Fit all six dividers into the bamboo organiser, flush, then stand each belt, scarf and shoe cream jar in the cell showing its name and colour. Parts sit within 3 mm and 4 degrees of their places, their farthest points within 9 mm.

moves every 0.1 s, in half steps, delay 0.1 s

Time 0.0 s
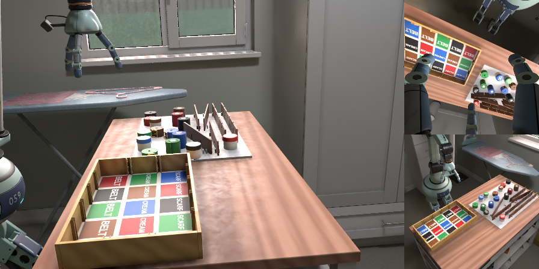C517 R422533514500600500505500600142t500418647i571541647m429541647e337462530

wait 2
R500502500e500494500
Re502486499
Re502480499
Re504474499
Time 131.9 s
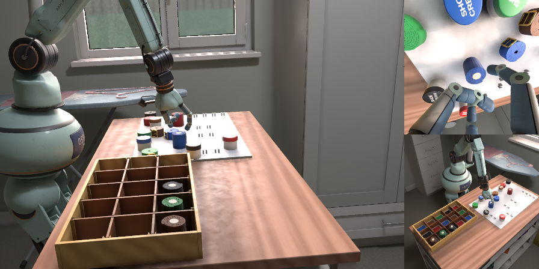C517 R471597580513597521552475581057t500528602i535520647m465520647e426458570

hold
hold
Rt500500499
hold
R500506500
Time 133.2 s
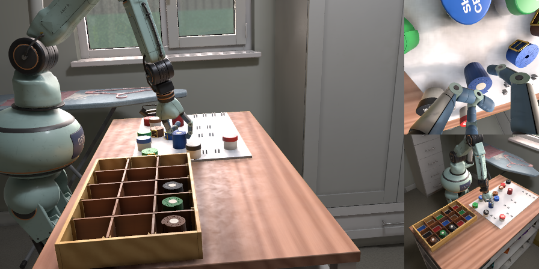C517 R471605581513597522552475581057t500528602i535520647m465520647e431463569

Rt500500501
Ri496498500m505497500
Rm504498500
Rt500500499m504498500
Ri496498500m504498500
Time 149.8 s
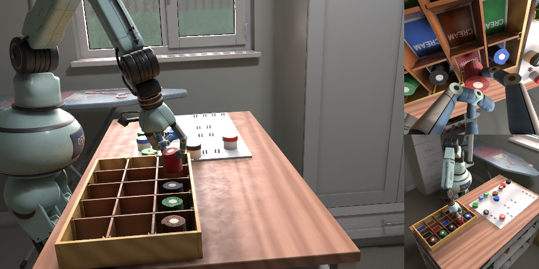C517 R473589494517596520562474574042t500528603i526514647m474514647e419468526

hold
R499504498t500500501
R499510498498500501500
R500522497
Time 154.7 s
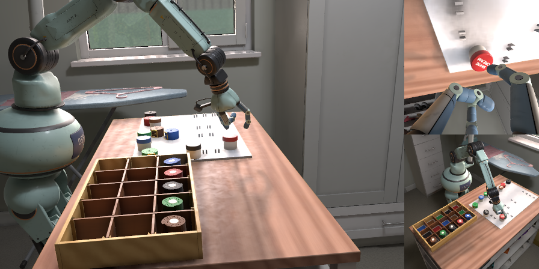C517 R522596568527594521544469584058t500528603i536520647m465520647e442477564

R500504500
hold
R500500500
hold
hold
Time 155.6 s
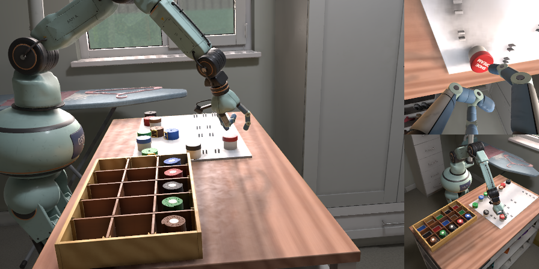C517 R522597569527594521544469584058t500528602i539523647m467519647e442478564

Ri507504500m503498501
Ri507504500
Ri507504500m503498501
Ri507504499
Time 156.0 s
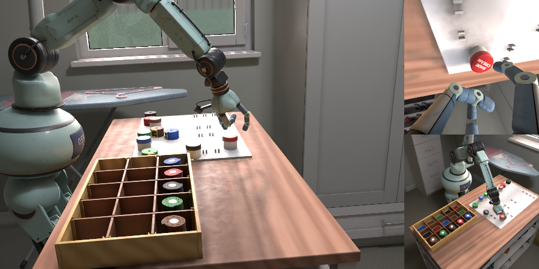C517 R522597569527594521544469584062t500528602i547527647m470518649e442478564

Ri507504499m503498501
Ri506503499m503498501
hold
Ri503502500m503498500
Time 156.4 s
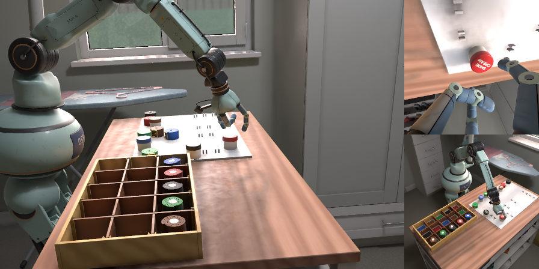C517 R522597569527594521544469584066t500528602i555531646m473516650e442478564

Rm505497498
Rm504498500
Ri501501500m503498500
Rm503498500
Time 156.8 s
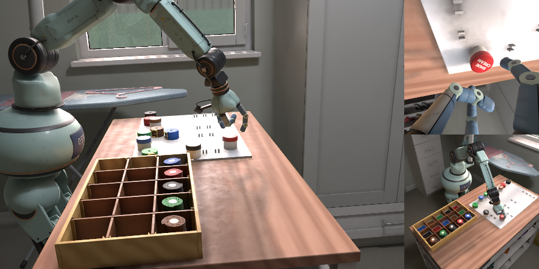C517 R522597569527594521544469584065t500528602i558533646m477513649e442478564

Rm504498500
Rm504498500
Rm504498499
Rm505497499
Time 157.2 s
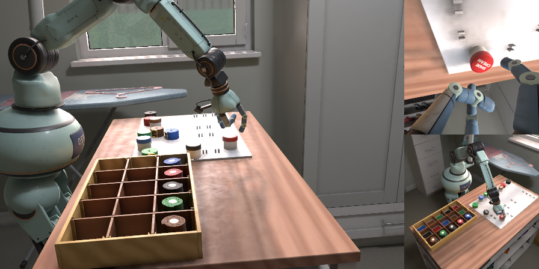C517 R522597569527594521544469584062t500528602i558534646m481511649e442478564

Rm505497499
hold
Rm504497499
Rm505497498
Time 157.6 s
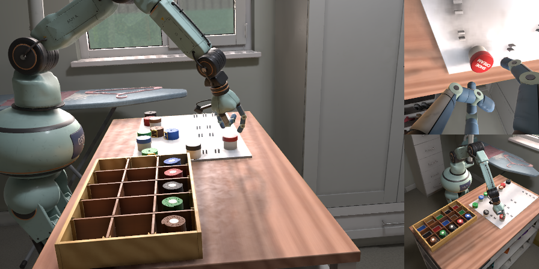C517 R522597569527594521544469584058t500528602i558534646m486508648e442478564

Rm505497498
hold
hold
hold
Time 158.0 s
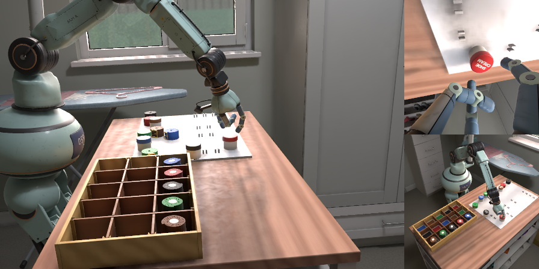C517 R522597569527594521544469584055t500528602i558534646m491505647e442478564

hold
hold
hold
hold
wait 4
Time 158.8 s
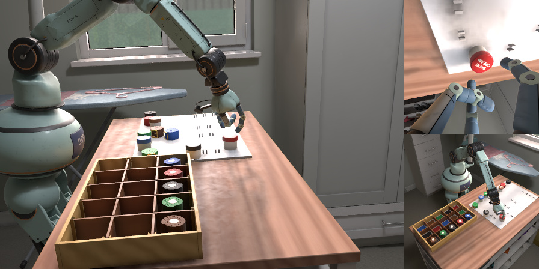C517 R522597569527594521544469584054t500528602i558534646m491505646e442478564

R500510500
R500520500
R500536500
R500546500
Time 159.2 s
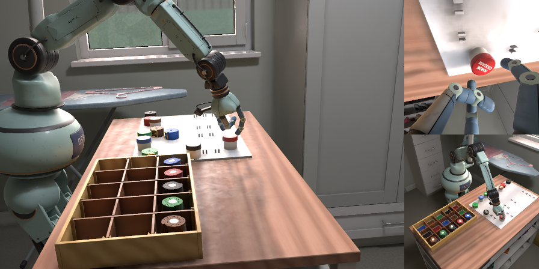C517 R522600569527594521544469584054t500528602i558534646m491505646e443480564

R500540500
R498526501
R498512501
hold
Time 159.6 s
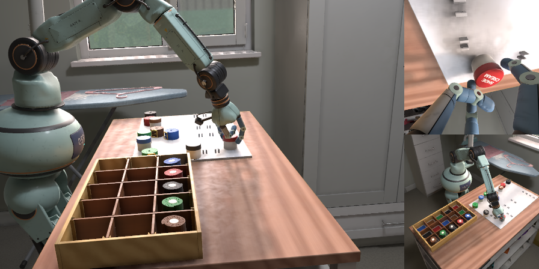C517 R522607569527594521544469584054t500528602i558534646m491505646e446485563

hold
hold
Ri491494500m504498499
hold
Ri492495500
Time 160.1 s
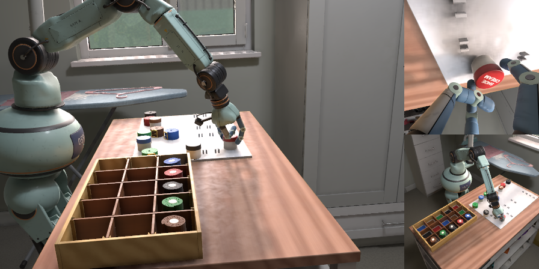C517 R522608569527594521544469584050t500528602i554531646m493504646e446485563

Ri493496500
Ri490496500m504500498
Ri487495501m505500498
Ri486495501m507501497
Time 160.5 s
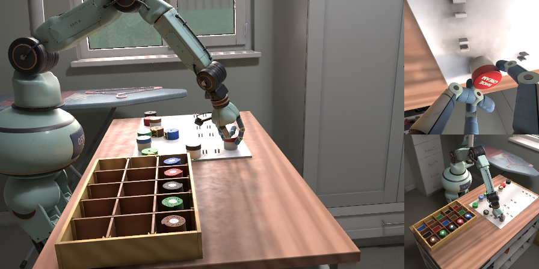C517 R522608569527594521544469584047t500528602i550529646m493502646e446485563

Ri485494500m509502496
Rm512504496
hold
hold
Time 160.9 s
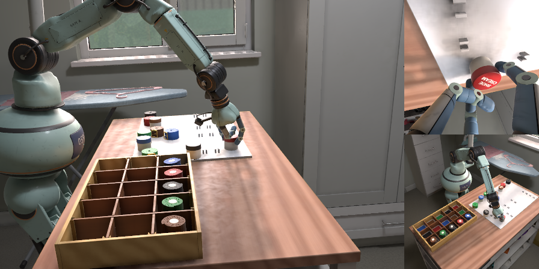C517 R522608569527594521544469584045t500528602i548529647m492501646e446485563

R500484500
R500462500
R499432498
R497414490
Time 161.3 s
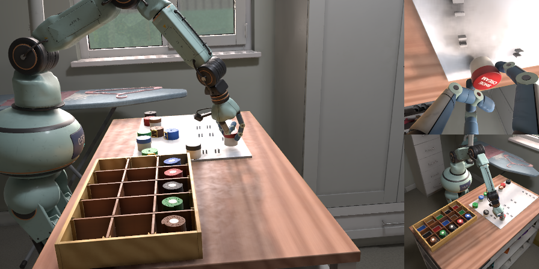C517 R522602569527594521544469584045t500528602i548529647m493502646e444483563

R480426457
R461456424
R454480404
R453494400
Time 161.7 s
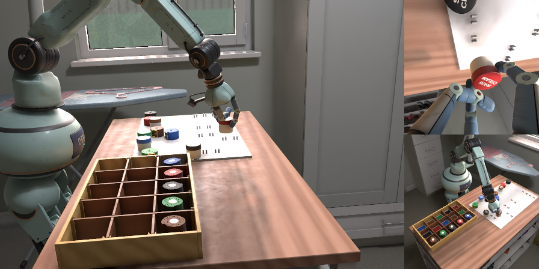C517 R516589557528594521544468584045t500528602i548529647m493502646e437472560

R453498400
R451500401
R451500401
R450498399
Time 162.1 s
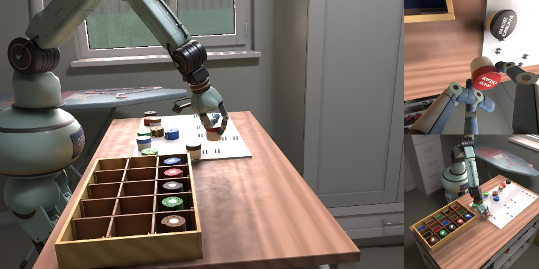C517 R506589536528594521544468584045t500528602i548529647m493502646e432469549

R451498401
R451500401
R451500401
R451498401
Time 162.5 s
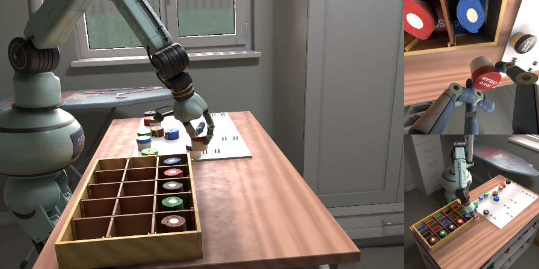C517 R495588514528594521544468584045t500528602i548529647m493502646e427468537

R450500399500498500500
R451500401
R451498401
R451500401
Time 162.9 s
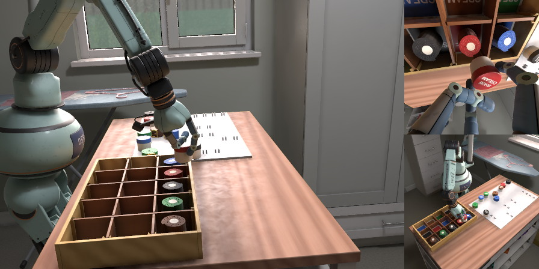C517 R484588492528594522543468585045t500528602i548529647m493502646e421471526

R451500401
R451500401
R452498398
R453500403
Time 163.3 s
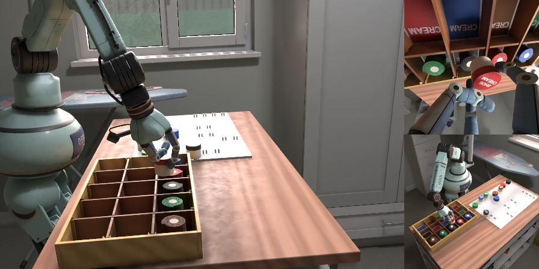C517 R473588471528594522543468584045t500528602i548529647m493502646e415476514

R454502404
R457504412
R465510428
R475516448
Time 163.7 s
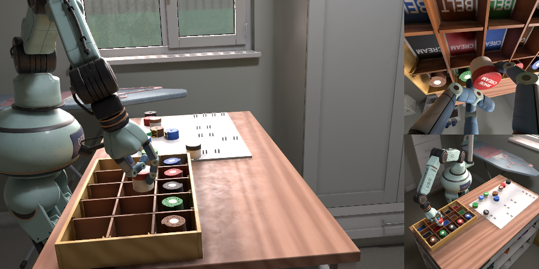C517 R464589450528594522543468584045t500528602i548529647m493502646e410485503

R486518468
R492516483
R497512492
R499506498
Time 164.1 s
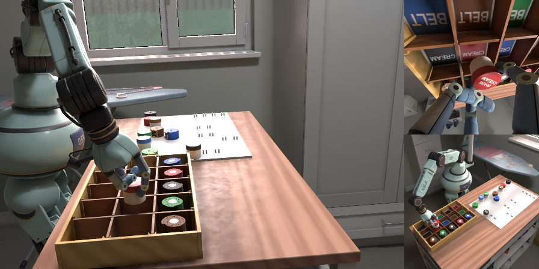C517 R461592444528594522543468584045t500528602i548529647m493502646e408491498

hold
hold
hold
R498508501497500500500
R497518502497498500500
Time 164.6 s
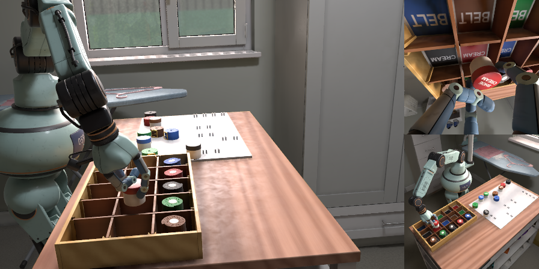C517 R461593444528594522543468585045t500528602i548529647m493502646e408492498

R497532502
R500544500
R500550500
R500550500
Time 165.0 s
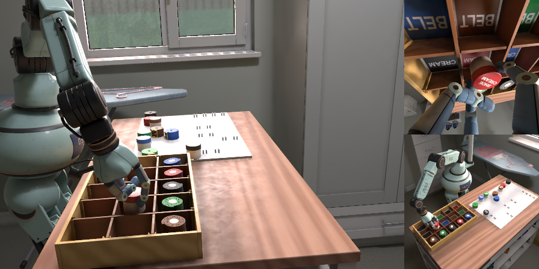C517 R460600444528594521542469585045t500528602i548529647m493502646e408495497

R500538500
R500524500
R500510500
hold
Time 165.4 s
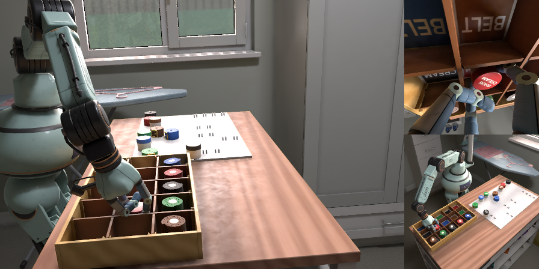C517 R460608444528594521542469585045t500528602i548529647m493502646e409500495

hold
hold
Ri508504500m498501500
Ri511507499m496502500
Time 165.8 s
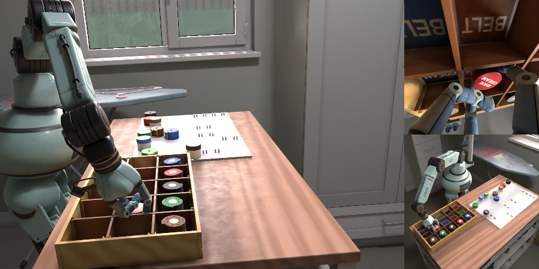C517 R460608445528594521542469585045t500528602i548529647m493502646e409500495

Ri514508498m495503500
Ri508505498
Ri503502499m500500501
Ri499500500m503499501
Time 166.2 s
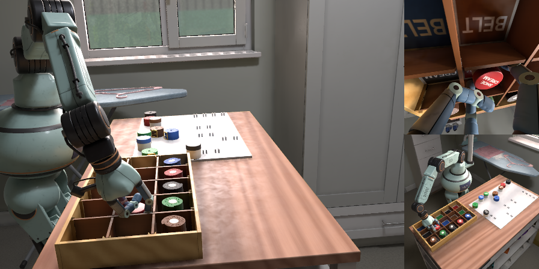C517 R460608444528594521542469585055t500528602i557534647m489504646e409501495

Ri497499500m505497500
Ri495498501m503498500
Ri494498500m501499499
Ri496499501
